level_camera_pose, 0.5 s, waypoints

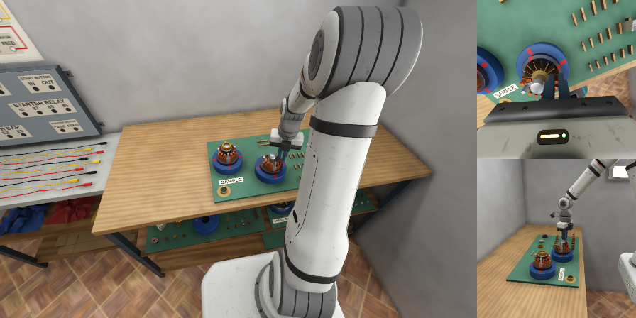R 169 572 522, -1 100 0, 98 1 -20, 7. Base. Camera 680, 0 74 67, 100 0 0
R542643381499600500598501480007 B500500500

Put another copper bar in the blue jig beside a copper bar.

R542643381499600500598501480022
